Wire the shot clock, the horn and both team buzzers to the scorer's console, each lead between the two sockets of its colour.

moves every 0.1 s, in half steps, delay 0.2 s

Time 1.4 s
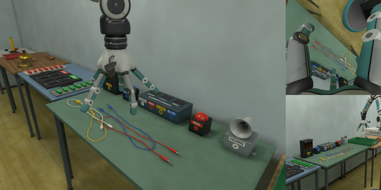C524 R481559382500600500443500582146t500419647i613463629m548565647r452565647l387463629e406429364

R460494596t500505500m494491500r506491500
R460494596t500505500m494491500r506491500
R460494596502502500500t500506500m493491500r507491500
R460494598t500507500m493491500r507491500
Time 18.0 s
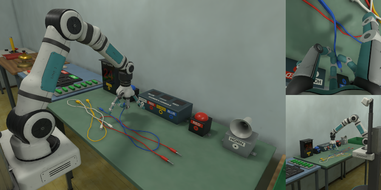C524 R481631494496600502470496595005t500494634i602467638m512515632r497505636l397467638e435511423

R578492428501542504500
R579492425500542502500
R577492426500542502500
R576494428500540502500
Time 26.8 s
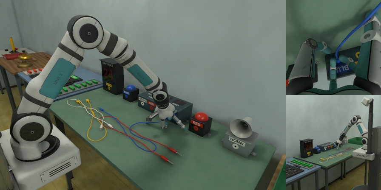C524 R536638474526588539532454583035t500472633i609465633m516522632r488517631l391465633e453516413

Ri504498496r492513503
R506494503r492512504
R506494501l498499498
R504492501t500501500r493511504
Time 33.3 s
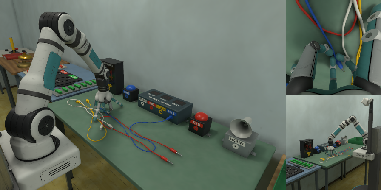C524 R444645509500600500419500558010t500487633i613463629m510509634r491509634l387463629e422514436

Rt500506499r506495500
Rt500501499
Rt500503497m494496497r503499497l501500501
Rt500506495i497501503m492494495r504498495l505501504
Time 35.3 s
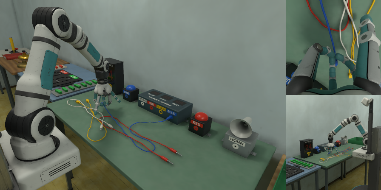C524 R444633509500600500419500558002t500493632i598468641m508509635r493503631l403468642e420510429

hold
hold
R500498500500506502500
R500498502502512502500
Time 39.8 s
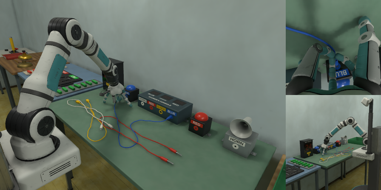C524 R463639539516592535532461586001t500493633i595469642m509508635r494503631l401468641e426519440

R516498514t500505496i498501501m493496495r505500498l498499499
R518498516t500506496i497501501m492497495r505500498
R520498518t500507495i496501502m491498495r506499498
R521498520t500508495i495501502r506499498l501500500
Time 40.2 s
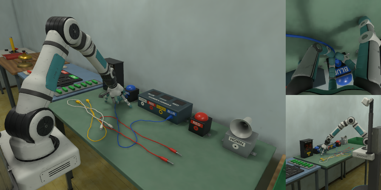C524 R464639541521588542538453580002t500492633i595469642m511504633r493502630l400467640e426519440

R523498521i496501502
R521500522m489501497l502501501
R519502520l505502503
Rl506502503
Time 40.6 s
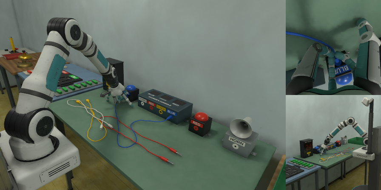C524 R467638542521588542538453580003t500492632i591471644m513500631r492501630l401468640e427520441

R516502518l505502503
Rl504501502
Rl504501502
hold
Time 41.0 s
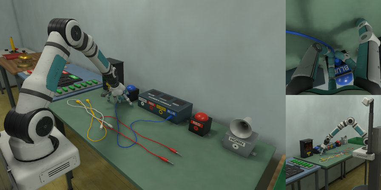C524 R467638543521588542538453580004t500492632i591471644m514499630r492500630l406470643e427520442

R512498515500500500500l503501501
R510496513498500502500
R512496515498500502500
R514496516498500502500
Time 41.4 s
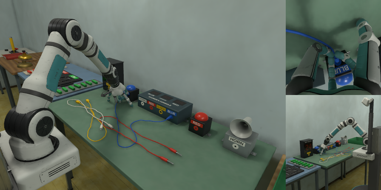C524 R467638543520589541538454580004t500492633i590471645m514499630r492501630l411471645e427520442

R514496518
R516496518
R516496518
hold
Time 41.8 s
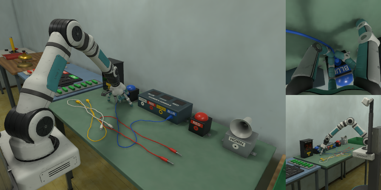C524 R467638543520590540539456581004t500492633i590471645m514499630r492500630l411471645e427521442

hold
hold
R509498511
R512498513502500498500
R514498514504500498500
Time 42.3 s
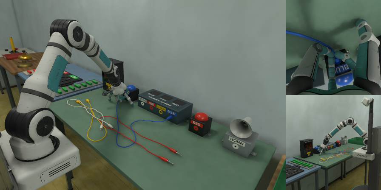C524 R468638544520589540539455580003t500492633i590471645m513499630r492501631l411471645e428521443

R514496514t500508494
hold
R512496515
hold
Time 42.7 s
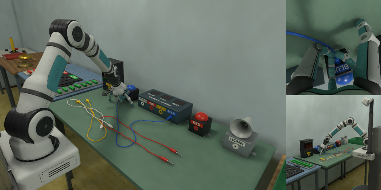C524 R469638544521588542539453580003t500492633i590471645m513499630r493501631l411471645e428521443

R512496515500498500500
hold
hold
R507496509
R501496504
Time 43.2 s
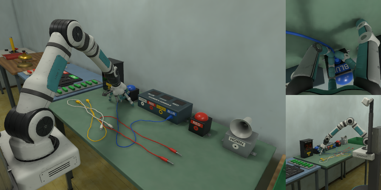C524 R469638544522588542538453580003t500492633i590471645m514499630r493500631l411471645e428521443

R496498497
R491498493
R493498493500500500500
hold
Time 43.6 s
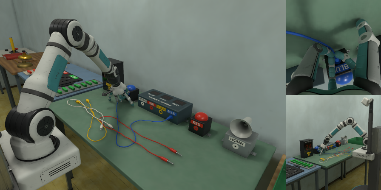C524 R468638544521588542538453580002t500493633i590471645m513500631r493502631l411471645e427520442

hold
hold
Rt500503495i501499499m492502498r504499497l498499499
R498498498t500492499i511496494m498510500r498508499l489497494
Rt500480501i517495490m504519502r491517501l484495491
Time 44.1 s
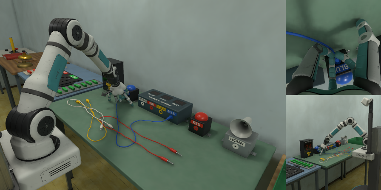C524 R468638544521588542538453579001t500494633i590471645m512501631r493503632l411471645e427520441

Rt500479500i515495490m506522502r490518501l482494488
Rt500479501i512496491m506518502r489520504l486495489
Rt500485499i509497492m504509501r492518503l491497492
Rt500489499m501503500r493517503
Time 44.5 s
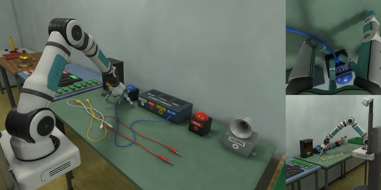C524 R467638543522588542538453580034t500473632i607465635m517521632r485515630l393465634e427520441

Rr495516503
R506494503t500498500i503499497r495515503
R504492501t500501501i503499498r496515504
R502492502t500500503m502502502r493517505
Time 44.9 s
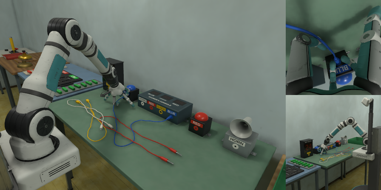C524 R466638543522588542538452579047t500463631i610464632m518524633r483521630l388463629e426519441

R502492502m502502501r493517505
R502488500496498502500t500501502
R499482496497498504500t500503501i501500499r494514504
R495472495495498507500m500501500
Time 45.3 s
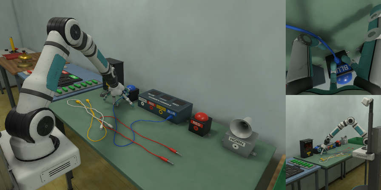C524 R466638542522588542538453579053t500464634i612463630m519526634r480529633l388463629e426519440

R493462491489498509500t500502500r495510503
R486452486487498512500t500502499r497507502
R477442479489498511500r498503501
R465446476491492507500r503493499
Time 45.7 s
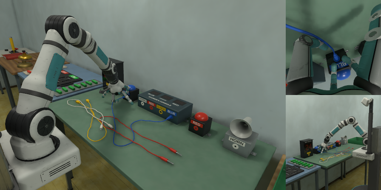C524 R464631540517592537541460582058t500467634i613463629m519527634r476538636l388463629e425516437

R451458480492484503500r504489498
R438476490492476499500t500499500
R429494499490468497500r503494498
R436504504490468497500
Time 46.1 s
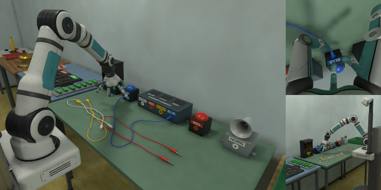C524 R454623536511594533532466588052t500468634i613463629m519527634r479530635l388463629e421512432

R454504504494476499500
R476500501498486500500
hold
R500498498
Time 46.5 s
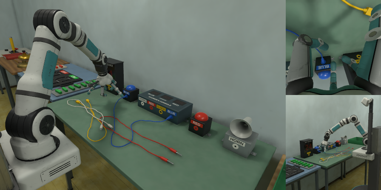C524 R443624537507595529515470594050t500467634i613463629m519527634r480527634l388463629e418512433

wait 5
R501496496
hold
hold
R500498498
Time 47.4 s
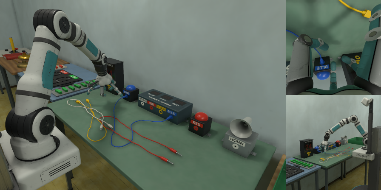C524 R443624537506595529515470594050t500467634i613463629m519527634r480527634l388463629e418512433

hold
Rt500493506m504506506r496505506
Rt500478513m515520514r486519514
Rt500461514m524533514r476533514
Rt500455507m528538507r472538507
Rt500467500m519526500r481526500
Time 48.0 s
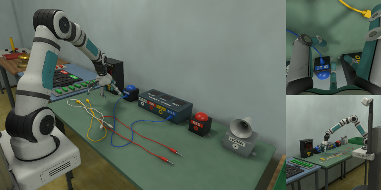C524 R443624537506595529515470594093t500446647i613463629m532544647r468544647l388463629e419512433

Rt500480497m511516497r489516497
Rt500492498
hold
Rm501501500
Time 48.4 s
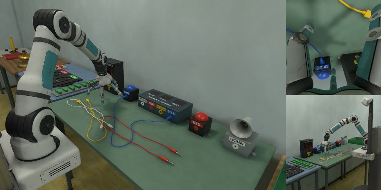C524 R443624537506595529515470594158t500411647i613463629m552572647r448572647l388463629e419512433

Rt500508500m499498500r501498500
R498498498498498500500t500513500m496494500r503495500
R494498499498494498500t500513500m494492500r505493500
R488500500496488499500t500509500m494491500r506492500
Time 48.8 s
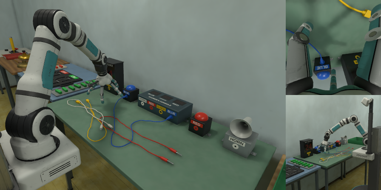C524 R443624537506596529514471594155t500417647i613463629m551570647r449570647l388463629e419512433

R484500498496484499500t500506500m494492500r506492500
R484500500496482499500t500504500m494491500r506491500
R482500500494480499500t500504500m494491500r506491500
R480500501494480499500t500504500m494491500r506491500
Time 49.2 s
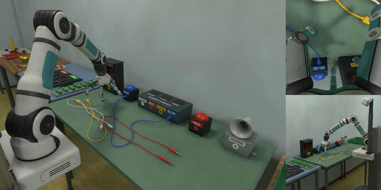C524 R440624538505596527504473596131t500428647i613463629m543559647r456560647l388463629e418513434

R480500501496480499500t500506500m493491500r506492500
R482500498494480499500t500507500m493491500r506491500
R482500498494480499500t500508500m493491500r506491500
R482500500494482499500t500508500m493491500r507491500
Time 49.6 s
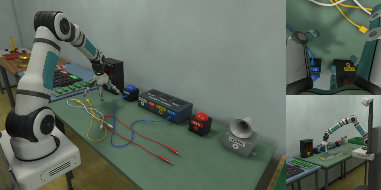C524 R436625538502597522489478597109t500434647i613463629m535549647r464550647l388463629e417514436

R482500500496482499500t500508500m493490500r507491500
R482500500496480499500t500507500m493490500r507491500
R480500501494480499500t500508500m493490500r507491500
R482500500494480499500t500509500m493490500r507490500
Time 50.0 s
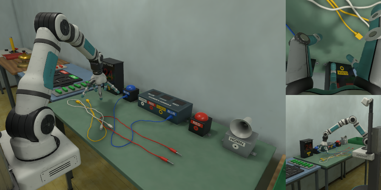C524 R432625538501598519477482595088t500443647i613463629m528539647r470541647l388463629e417515438

R482500500494480499500t500510500m497495500r507490500
R482500500496480499500t500511500m497495500r504495500
R480500501496480499500t500511500m498497500r503496500
R480500501494482499500t500512500
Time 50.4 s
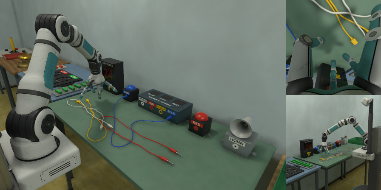C524 R428626539499599514460487591062t500455647i613463629m522529647r479529647l388463629e415516440

R482500500494482499500t500503499i499500501m497497499r503496499l500500501
R482500500494480499500t500501500i500499500m499499500r501499500l499500500
R482500498494480499500t500502500i501500500
R480500501496480497500t500505499i499500501m498498499r501498499l501500501
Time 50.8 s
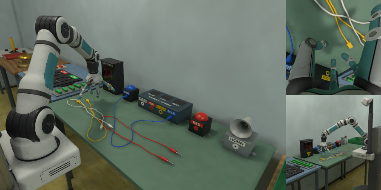C524 R424626539498600509447491585052t500464646i613463629m519526647r481526647l387463629e414518442

R480498501496480497500t500502500i500501500m501501500r499501500l501500501
R480500501494480499500t500501500m500501500r499500500
R482502500494480499500i503499497m501501500r499501500
R482500500496482499500i502499498
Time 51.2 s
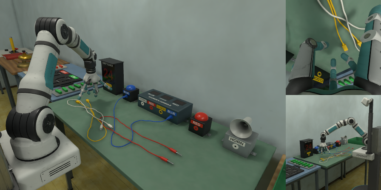C524 R419627540499600505435496576050t500467646i610464632m519526646r481526647l388463630e412520445

R482500500496482499500
R484502498496484499500i503499497
R488506500496486499500
R492512499
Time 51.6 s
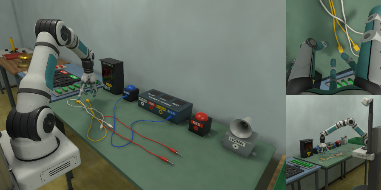C524 R416627540500600501426499567050t500467646i611464631m519527646r480527647l388463630e411521447

R496514499498496500500i502499498
R499510496
R499506496
hold
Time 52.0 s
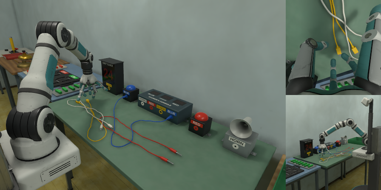C524 R414630540500600499423501563050t500467646i612463630m519527646r480527647l388463630e410523448

hold
Ri499500500
hold
R500500498
R499508496500504500500
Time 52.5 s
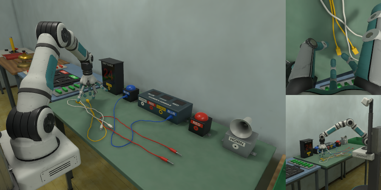C524 R414631540500600499423501564050t500467646i612463629m519527646r480527647l388463630e410523449

R497520494500506500500i501500500
R493534493502510500500i500500501
R491540493502510500500i500500501
R493532495500508500500
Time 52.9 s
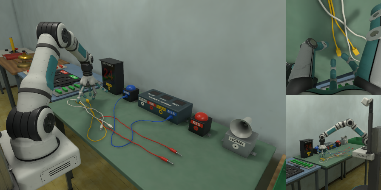C524 R414634540500600499425501566050t500467646i613463628m519527646r480527647l388463630e410524450

R498522496
R500514498i501500499
R499508496
hold
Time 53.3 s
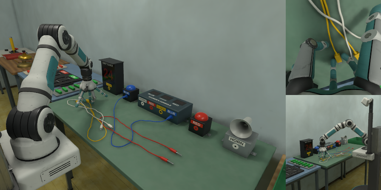C524 R413641539500600499428501570050t500467646i611463630m519527646r480527647l388463630e410526452

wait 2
Rt500504500m498498500r502498500
Rm498497500r503497500
Rt500505500
Rt500505500m498497500r502497500
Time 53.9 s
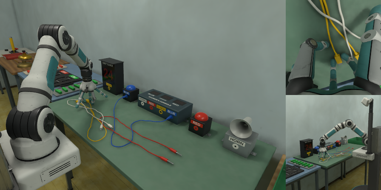C524 R413641539500600500428500570048t500469646i611464631m519526646r481526646l388463630e410526452

Rm498497500r502497500
Rt500505500m498497501r502497501
Rt500505500m498497500
Rt500505500m497497500r503497500
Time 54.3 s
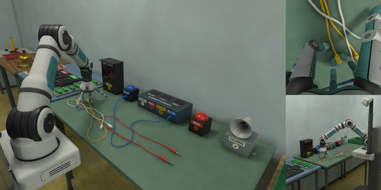C524 R413641539500600500428501570039t500474646i611464631m516523646r483523646l388463630e410526452

Rt500505500m498499500r503496500
Rt500505500m500501500r503496500
Rt500505500r504496500
Rt500505500r504496500
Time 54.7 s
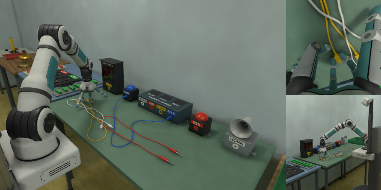C524 R413641539500600500428500570032t500480647i611464631m516521647r484520647l388463630e410526452

Rt500505500r504496500
Rt500505500r504496500
Rt500505500r504495500
Rt500505500r504495500
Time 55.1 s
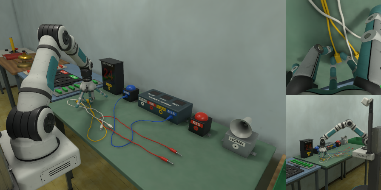C524 R413641539500600500428500570027t500486647i611464631m517522647r486517647l388463630e410526451

Rt500505500r505495499
Rt500505500r505495499
Rt500505500r505495499
hold
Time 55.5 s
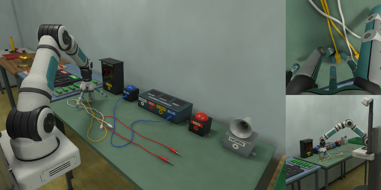C524 R413641539500600500428500570020t500492647i611464631m518522647r489513647l388463630e410526451

Rr505496500
Rr505496500
Rr505496500
Rr506495501
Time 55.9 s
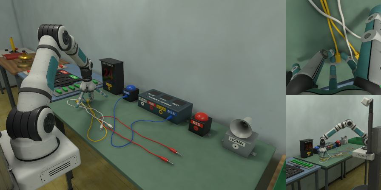C524 R413641539500600500428500570015t500496647i611464631m518522647r491509647l388463630e410526451

Rt500502499m497499499r506495501
Rt500511493i499500500m492493496r507494493l501501501
Rt500519487i497501503m488487492r511489487l504502504
Rt500518488i492503507m489488493r510489487l507502506
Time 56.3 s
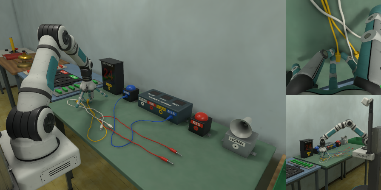C524 R413640540500600501428500570013t500494648i611464631m519523647r494505650l388463630e410526451

R501506494t500508495i491503507m493494497r507494494
Rt500509495m492494497r509491493l506502505
Rt500516489i496501503m488488493r513486488l506502505
Rt500519486i498501502m487486490r514484486l506502505
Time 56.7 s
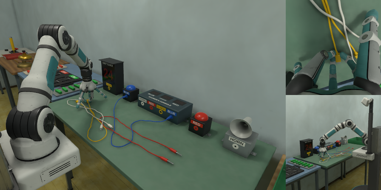C524 R413641539500600500428500570009t500499645i602467638m518520646r492507647l394465635e410526452

Ri498501501m487486491
Rt500517487i499500500m487487491
Rt500514490i499500501m487488492r513488489
Rt500513490i496501502m488488492
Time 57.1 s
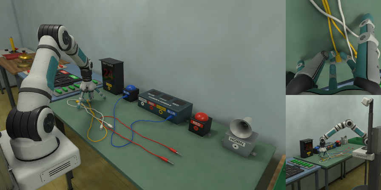C524 R413641539500600500428500570008t500503643i599468641m517518645r492503645l400467640e410526452

R501498496t500514489m487487492r515488489
R502494498i498501501r515488488
R500484498t500514489i497501501
R500470498t500513490i497501502m488487492r516489488
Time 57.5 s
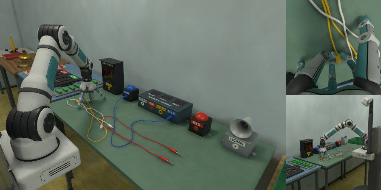C524 R413641539500600499428500570010t500503643i595469643m517519646r490503646l400468640e410526452

R500460498t500508495i496501502m491491495r513493493l501500501
R500458498t500503498i496501502m494495497r510497495
R500460498i498501500
R500466498i499501500
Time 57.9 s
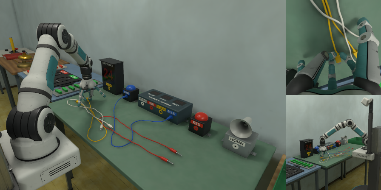C524 R413635539500600499428501570011t500503643i592470644m517520646r490503646l400467640e410524449

R499476496i499501500r511496495l499500499
R500486498
R500492498
hold
